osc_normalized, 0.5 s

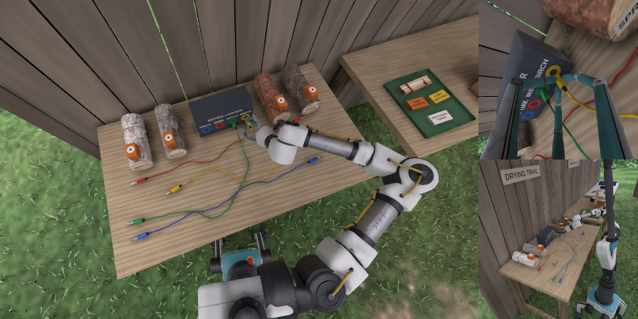R 708 -130 63, 78 26 -56, -55 -12 -82, 16, tips 0 -10 199, 14 8 200, -14 8 200. Base. Camera 239 -17 848, 35 -5 -93, -15 -99 0

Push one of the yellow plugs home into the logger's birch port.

[0.000, 0.000, 0.000, 0.000, 0.000, 0.000, 0.68, 0.000, -0.050, 0.002, 0.030, 0.014, 0.001, -0.020, 0.012, -0.003, 0.000, 0.000, 0.000]
